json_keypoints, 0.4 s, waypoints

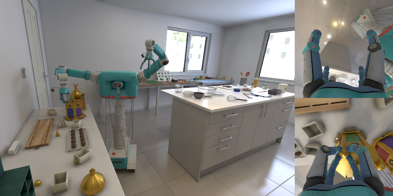R 439 -411 172, -1 0 -100, -90 44 1, 18, tips 0 -16 122, 16 0 123, 0 16 123, -16 0 122. L 378 318 483, 0 0 -100, 0 -100 0, 126, tips 0 73 123, 73 0 123, 0 -73 123, -73 0 123. Base. Camera 1714 241 577, -96 5 -27, 4 100 4
{"right": {"points": [439.9, -410.8, 292.2, 455.6, -418.8, 172.0, 421.6, -402.3, 172.4], "thumb": [0.0, -15.6, 122.2], "index": [15.6, 0.0, 122.8], "middle": [0.0, 15.6, 122.6], "ring": [-15.6, 0.0, 122.4]}, "left": {"points": [377.8, 318.7, 603.3, 377.9, 245.3, 483.5, 377.5, 391.4, 483.1], "thumb": [0.0, 72.7, 123.1], "index": [72.8, 0.0, 123.1], "middle": [0.0, -72.8, 123.1], "ring": [-72.8, 0.0, 123.1]}, "base": [0.0, 0.0, 0.000]}

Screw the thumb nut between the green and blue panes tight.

{"right": {"points": [439.8, -410.7, 294.5, 455.1, -419.2, 174.3, 421.7, -401.6, 174.7], "thumb": [0.0, -17.3, 122.3], "index": [17.2, 0.0, 123.0], "middle": [0.0, 17.2, 122.7], "ring": [-16.8, 0.0, 123.0]}, "left": {"points": [377.6, 318.9, 603.3, 377.7, 245.5, 483.5, 377.3, 391.6, 483.1]}}
